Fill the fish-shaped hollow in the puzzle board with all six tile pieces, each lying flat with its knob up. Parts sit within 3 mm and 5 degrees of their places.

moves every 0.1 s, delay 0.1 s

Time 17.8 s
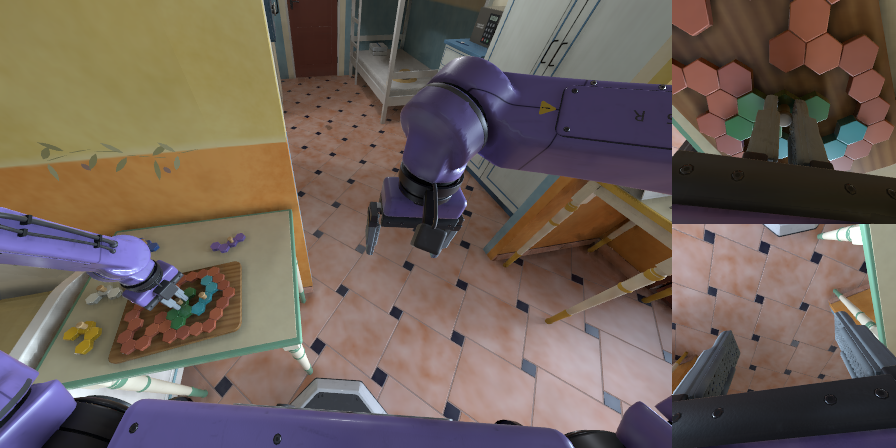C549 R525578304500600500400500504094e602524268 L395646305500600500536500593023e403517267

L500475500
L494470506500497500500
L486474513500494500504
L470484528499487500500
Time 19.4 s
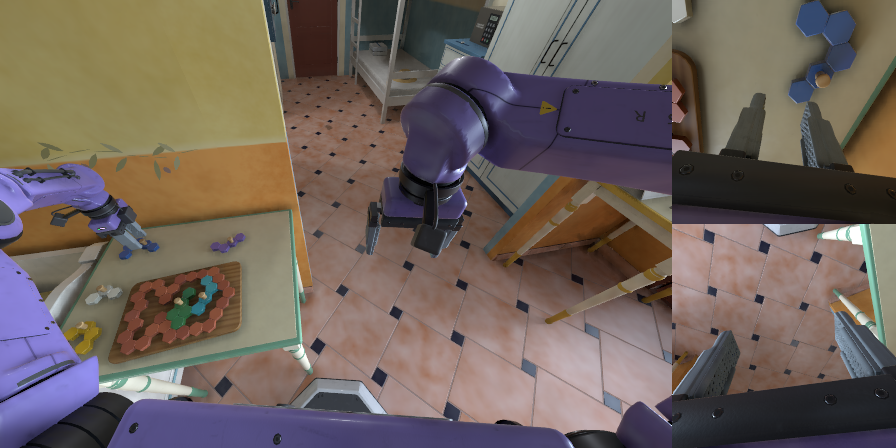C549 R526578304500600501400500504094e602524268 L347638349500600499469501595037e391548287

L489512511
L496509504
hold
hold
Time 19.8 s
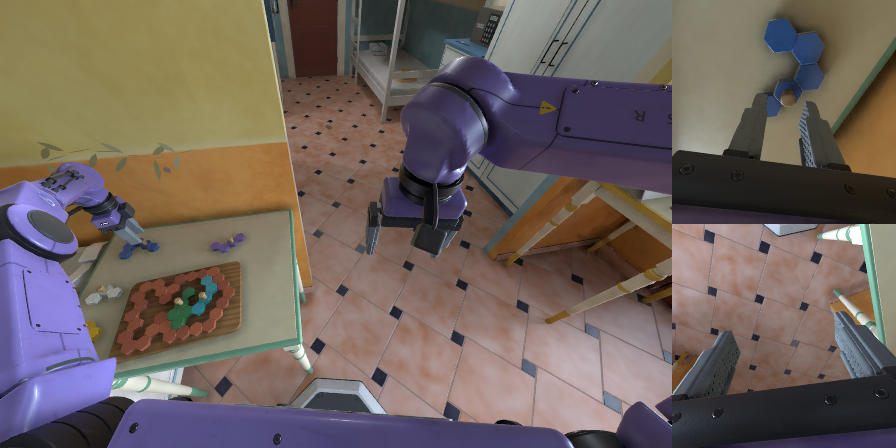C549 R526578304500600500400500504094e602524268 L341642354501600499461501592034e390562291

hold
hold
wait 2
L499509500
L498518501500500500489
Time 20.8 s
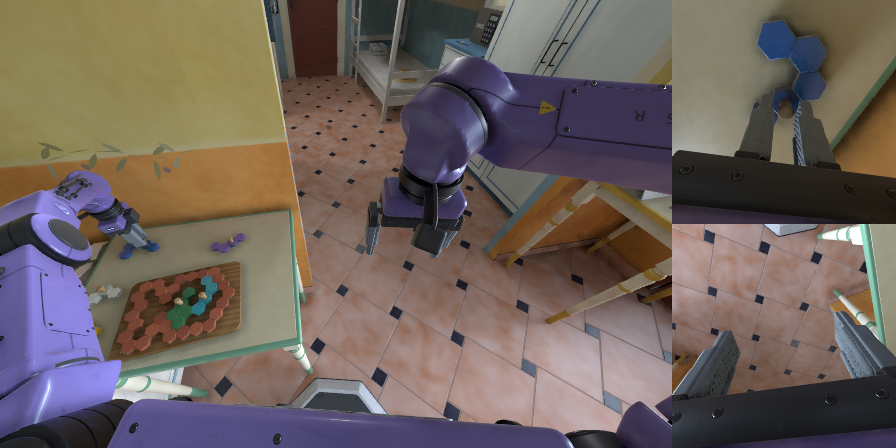C549 R526578304500600500400500504094e602524268 L340648354500600500461500592023e390568292

hold
L501500500500500501477
hold
hold
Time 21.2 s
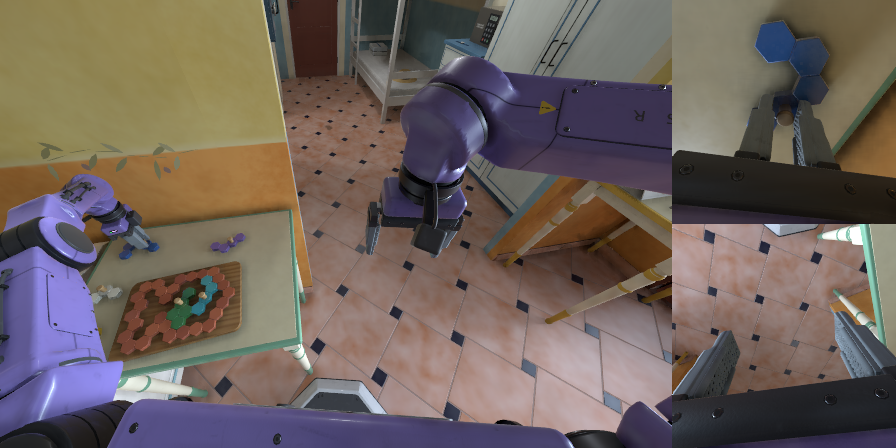C549 R525578304500600500400500504094e602524268 L340650354500600500461500592023e390569292

hold
hold
hold
hold
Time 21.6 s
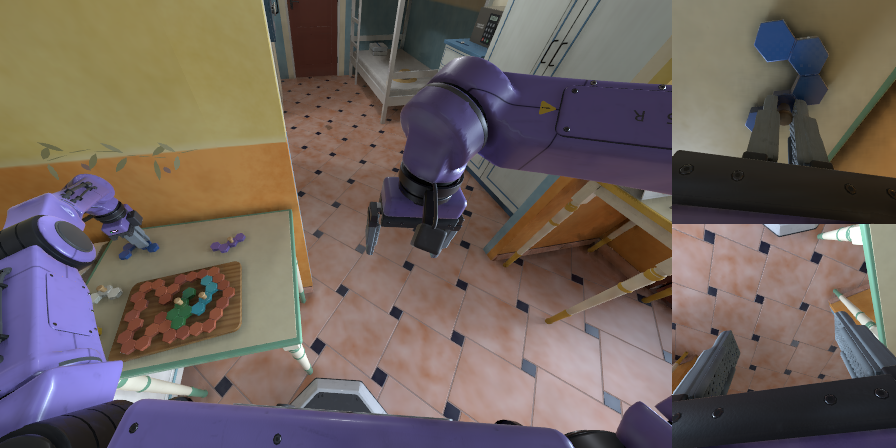C549 R525578304500600500400500504094e602524268 L340650354500600500461500592015e391568292

hold
L500487500
L500474500500499500500
L502463497500494500500
L506461491500487500500
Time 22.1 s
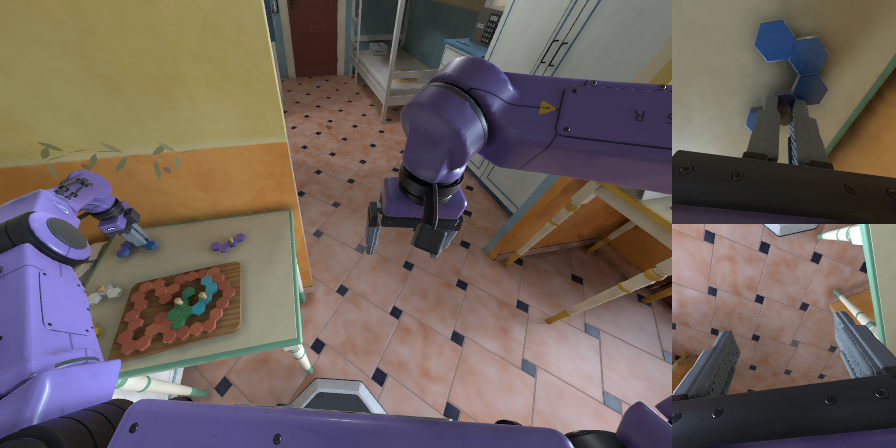C549 R526578304500600500400500504094e602524268 L340646354500600500460500592015e391566292

L512466484500475500500
L517474476500463500500e509444486
L520484470500455499500e514447487
L521491467500451499500e518452489
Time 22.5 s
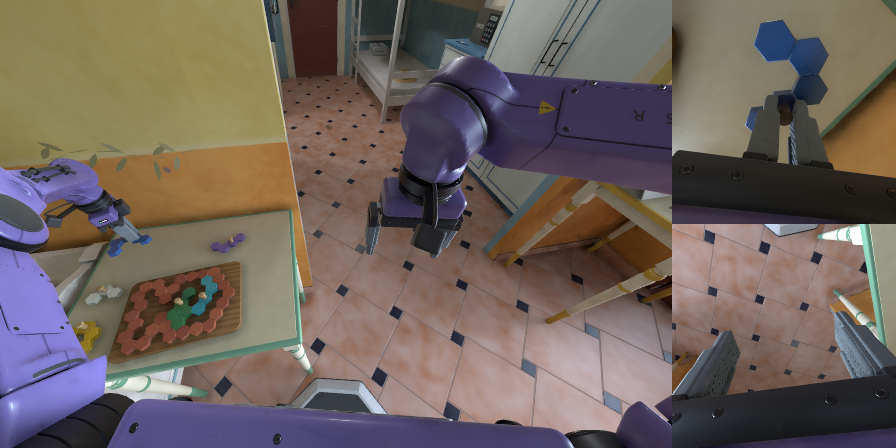C549 R526578304500600500400500504094e602524268 L344636350499600501437499578015e391551288

L522496466499449499500e520460491
L522498467499449500500
L522500467499449500500
L522500467499449500500
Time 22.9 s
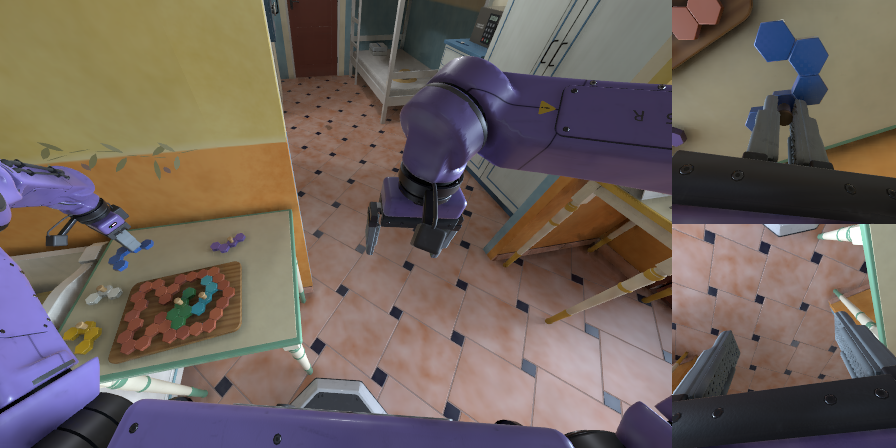C549 R526578304500600500400500504094e602524268 L351634340500600500406500533015e397537285

L522500467500449500500
L522499467500449500500
L522499468500450500500
L522499468500450499500
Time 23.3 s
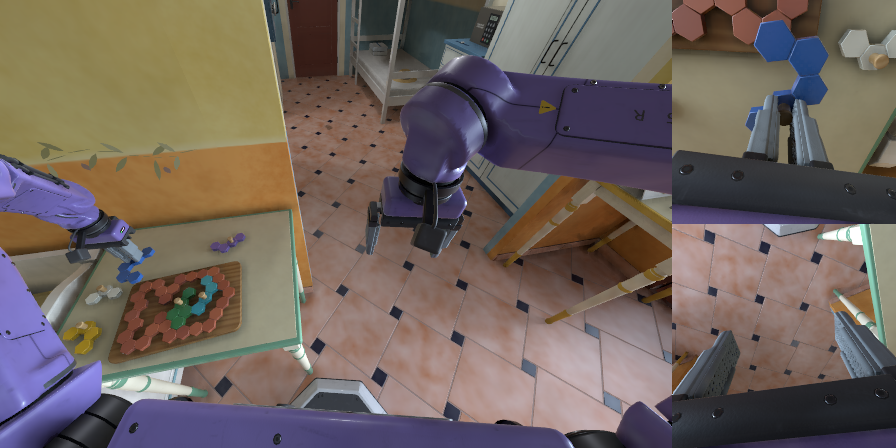C549 R525578304500600500400500504094e602524268 L358634330499600501402499478015e405528284

L522500468499450499500
L522500468500450499500
L522500468499450500500
L521499468500450500500e531489501
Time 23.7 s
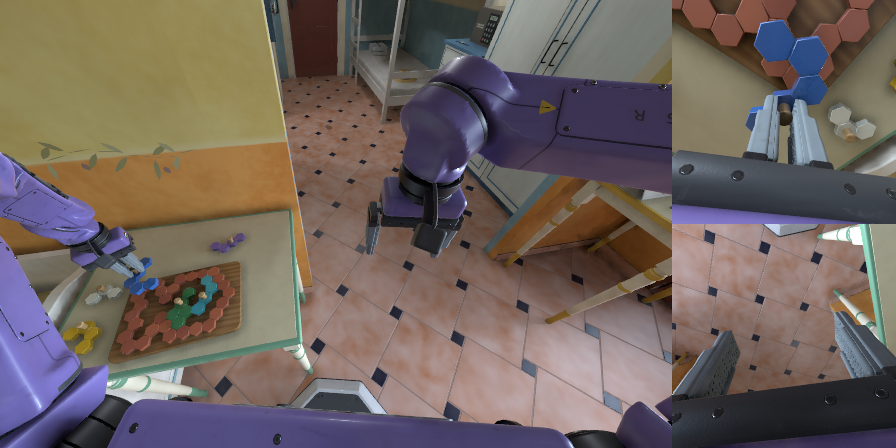C549 R525578304500600500400500504094e602524268 L365634320500600500429500430015e414523283

L521499468500450500500
L521500469500451500500
L518502473500458500500
L514505479499468499500
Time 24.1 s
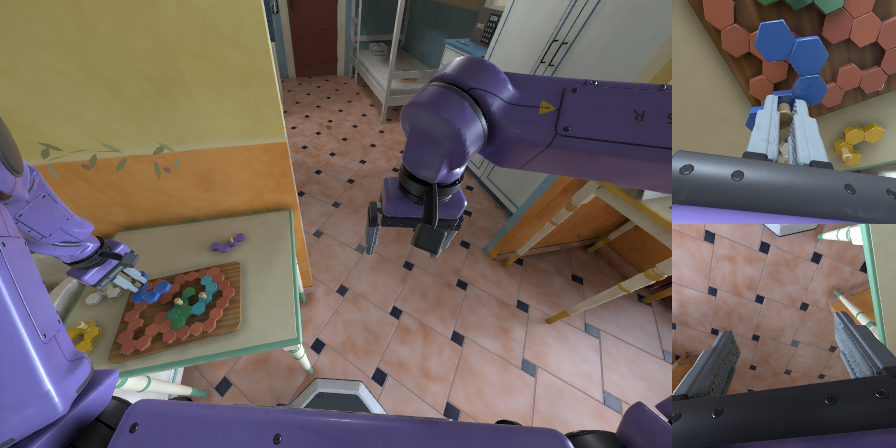C549 R525578304500600500400500504094e601524268 L372634310499600500476500403015e423519284

L508508487500481499500
L504509494
hold
hold
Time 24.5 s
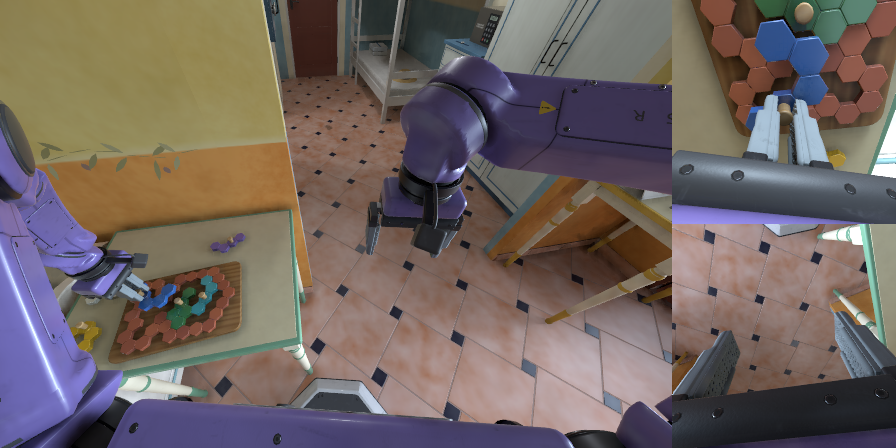C549 R525578304500600500400500504094e602524268 L375637306500600500498500400015e426519284

hold
L500500500
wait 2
L500507500
L501513500
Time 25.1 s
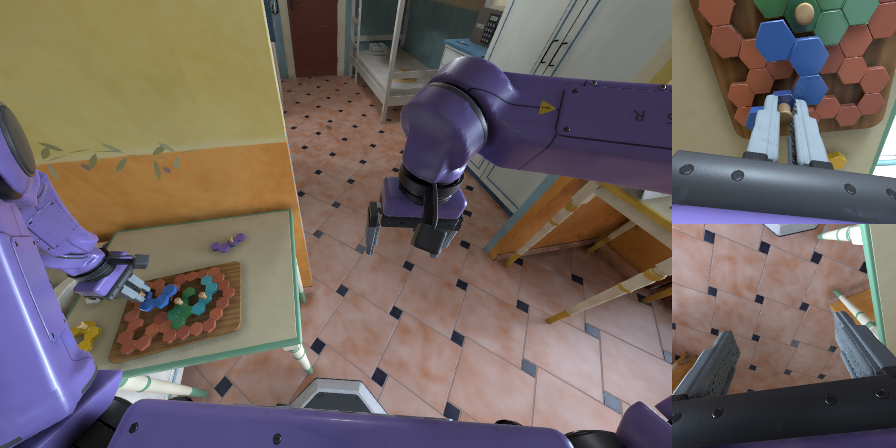C549 R525578304500600500400500504094e602524268 L375637306500600500498500400015e426519284

L501518500
L501518500
L501515500
L500512500
